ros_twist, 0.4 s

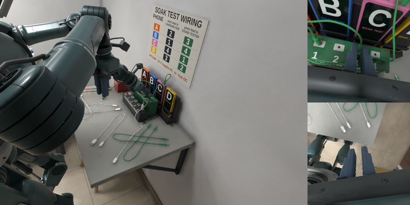R 331 -218 312, 6 3 -100, 44 -90 0, 13. L 642 8 127, 77 1 -63, 1 -100 0, 9. Base. Camera 192 -689 606, 49 68 -55, 85 -51 14

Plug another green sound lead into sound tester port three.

right_twist: {linear: {x: 0.018, y: -0.002, z: -0.018}, angular: {x: -0.02, y: 0.05, z: -0.09}}
right_gripper: {position: 0.040}
left_twist: {linear: {x: -0.001, y: 0.001, z: 0.000}, angular: {x: 0.00, y: 0.00, z: 0.00}}
left_gripper: {position: 0.024}
cmd_vel: {linear: {x: 0.000, y: 0.000}, angular: {z: 0.000}}
